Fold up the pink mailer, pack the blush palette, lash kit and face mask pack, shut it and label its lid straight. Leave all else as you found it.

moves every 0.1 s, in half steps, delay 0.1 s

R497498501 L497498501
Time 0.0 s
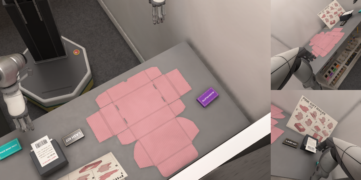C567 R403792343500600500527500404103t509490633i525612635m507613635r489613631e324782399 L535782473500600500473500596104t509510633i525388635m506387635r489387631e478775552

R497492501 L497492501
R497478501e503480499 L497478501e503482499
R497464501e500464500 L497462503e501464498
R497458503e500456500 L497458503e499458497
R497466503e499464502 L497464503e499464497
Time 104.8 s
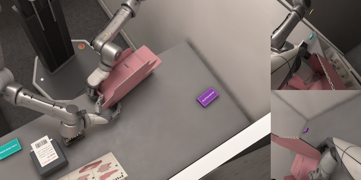C567 R487814368532523592582542461064t512510634i525591635m506591635r489592631e373772372 L469827385507596474576512564018t516466634i525432635m506432635r489432631e515771494

Lt503468486r500505499
L500494504t503469486i498518493m499510496
L498492504t503469486i499519493r500503499
L499492502t503468485m499510496r500503499
L499494502t503468485
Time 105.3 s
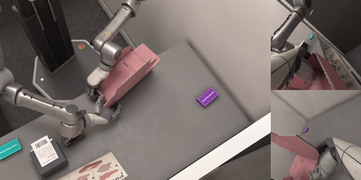C567 R487814368532523592582542461064t512510634i525591635m506591635r489592631e373772372 L469826385507596473576512564010t517462633i523435634m506436634r489436630e515771494

Lt503467485m500509497
Lt503467485
Rt500501500 L501500503498500499500t503467485
L501502503t503467484r500503499
L499504502t502467485
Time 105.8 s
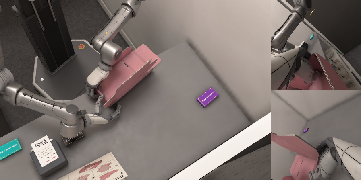C567 R487814368532523592582542461064t512510634i525591635m506591635r489592631e373772372 L469826385507596473576512564010t517462633i525436634m507436634r489436630e515771494

L498504504t502467485
L498502504t502467485
Lt502467485
Lt502467485
Lt502468485
R499498502500502500500 L500498504500502500500t502468485
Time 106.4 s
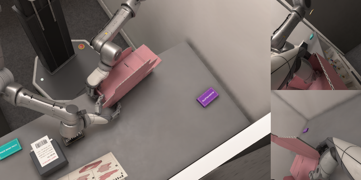C567 R487814368532523592582542461064t512511634i525591635m506591635r489592631e373772372 L469827385508596473576512564010t517462633i525436634m507436634r489436630e515771494

R493498501500512500500 L502498510500512500500t502468485
R486498503500522500500 L505498515500522500500t502468485
R482498506500528500500 L505498519499528502500t502468485
R482498508500530500500 L509498521499530502500t502468485
R484498508500530500500 L511496520500530500500t502468485
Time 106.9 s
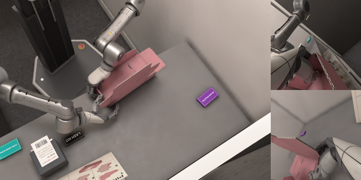C567 R485814368544523587576542450064t512511634i525591635m506591635r489592631e365773375 L469827387504596472584512553010t517462633i525436634m507436634r489436630e521765493

R487498510500524500500 L510496517500524500500t501468485
R494498508500514500500 L504498510502514501500t501468485
Lt501468485
Lt501468485
Lt501468485
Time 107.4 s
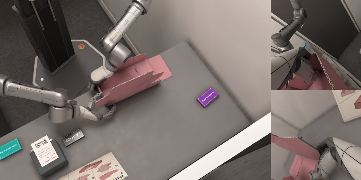C567 R483814368559523578566542438064t512511634i525591635m506591635r489592631e356776380 L471827390499596472592512538010t517462633i525436634m507436634r489436630e527756489

Lt500471487i497515494m499507497
Lt499478491i498511496m499504498r500502500
Lt498484494i499508498m500503499r500501500
Lt497487495i500506498m500502499
Lt497490497i499505499m500503499
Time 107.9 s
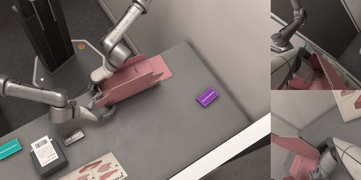C567 R483814368559523578566542438064t512511634i525591635m506591635r489592631e356776380 L471827390499596472592512538011t516463634i525435635m506435635r488436631e527756489

Lt497491497m500503499
Lt496492498i499504499
R501498503500498500500 Lt496493498m500502500r501501500
R509498504500492500500 Lt496493498m500501500
R516500504500490500500 Lt497493498i500503499
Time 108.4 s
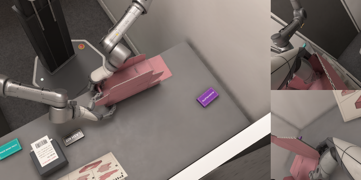C567 R483814368557523579567542439064t512511634i525591635m506591635r489592631e356776380 L471827390499596472592512538014t516465634i524435635m507435635r489436631e527756489

R512506503498492499500 Lt497493498
R503514503 Lt497493498
R499512502500500500500 L498500504t497494498
R498512504 Lt497494498
R497516503 L498500504t497494498
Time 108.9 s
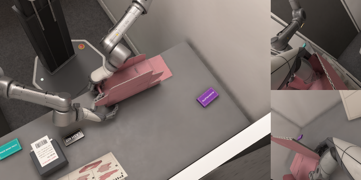C567 R485816369554522581570542442065t512509634i525591635m506591635r489592631e360776378 L471827390499596472592512538015t516465634i524435635m507435635r489435631e527756489

R497520501 Lt497493498
R495524502t500503501 Lt497493498
R494526504t501505501 Lt497493498
R491526505t501508501 Lt497493498
Rt502510501 Lt497493498
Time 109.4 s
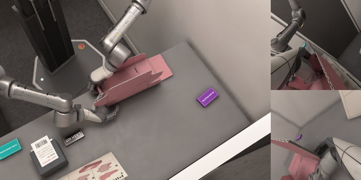C567 R486817368554522581568545442071t511504634i525591635m506591635r489592631e362776378 L471827390499596472592512538015t516465634i524435635m507435635r489435631e527756488

Rt502512501 Lt497493498
Rt502513501 Lt498495499i500503499r500501500
Rt502514500 Lt499499500i500501500m500501500r500501500
Rt502515500 Lt500501500i500499500m500499500r500499500
Rt503516500 L499496502
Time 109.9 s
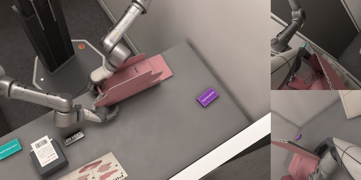C567 R486817368554522581568546442070t511505634i525591635m506591635r489592631e362776378 L471827390499596472592512538016t516466634i524434635m507435635r489435632e527756488

R491520505t503517500 Lt500501500i500499500m500499500r500499500
R491512505t503517500 L500496500i500499500m500499500r500499500
R491504505t503518500 Lt500502499i500496500m500496500r500496500
Rt503517500 Lt499506499i500493500m500492500r500491500
R495508502 L498498499t499506499
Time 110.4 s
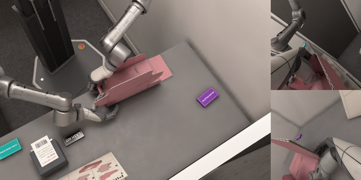C567 R485817369554523581568545442064t512511634i525591635m506591635r489592631e361776378 L471827390499596472592512538023t515470634i524431635m507431635r489432632e527756489

Lt499505500
Lr499498500
hold
hold
L501502498t500499500
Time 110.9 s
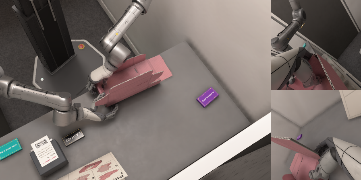C567 R485817369554523581569544442063t512512634i525591635m506591635r489592631e361776378 L470827390499596472592512538035t514477634i524426635m507425635r489424632e527756488

Rt502512499 Lt500498500
hold
Lt500498500
Rt502511499 Lt500498500
Lt500499500m500501500r500501500
L502500501498498504500i500503500m500504500r500504500
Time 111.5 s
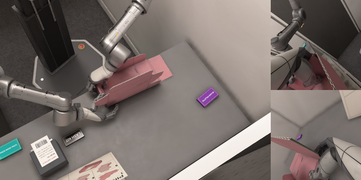C567 R485817369554523581569544442063t512512634i525591635m506591635r489592631e361776378 L471827390499596472592512538034t514475634i524426635m507425635r488424632e527756488

Rt502511500 L505500504495494507500t500494499m500502499r500506500
Rt502511500 L507502505494492508500t502482496i499509498m500504498
L508502506495494511500t503470490i499514495m500507497
R495500496t502511500 L505502504497496507500t503467487i499516494m499508497
R493488491t502510500 Lt500485494i499512495m499505498r500508497
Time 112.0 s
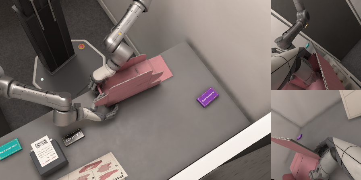C567 R485817369554523581569544442062t512512634i525591635m506591635r489592631e361776378 L472827390493595469588520542012t517460631i524432634m507431634r488430632e527758492

R489484480 Lt499489496i499513496m500507498
R484490472t501504499 Lt498494498i499508498m500506499r500507498
R484504476t500500499 Lt498497500i499505500m500504500r500503499
R489516491t499493500 Lt497500501i499502500m500500501r500501500
R497518501t498491500 Lt497498500i500503499r500503499
